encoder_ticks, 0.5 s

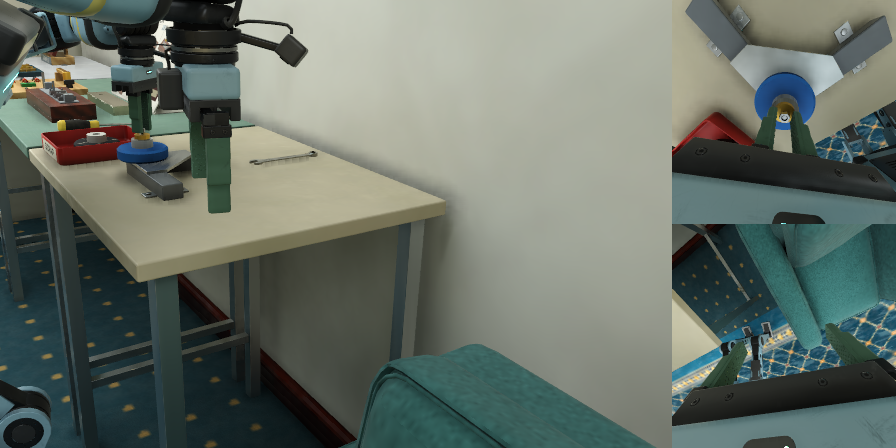R joints 21 117 21 118 118 -87 35, 394 -391 186, 0 0 -100, 0 -100 0, 110. L joints 131 72 -87 135 -79 97 -152, 360 302 103, 0 1 -100, -59 -81 0, 20. Torso joints 364. Base. Camera 304 -1033 380, 31 88 -35, 95 -32 3
2284,3377,2291,3392,3393,1064,2441,110,3533,2870,1054,3586,1152,3152,314,20,364,0,0,2048

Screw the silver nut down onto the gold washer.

2280,3376,2289,3394,3390,1068,2442,110,3552,2870,1025,3586,1152,3140,1062,20,367,0,0,2048
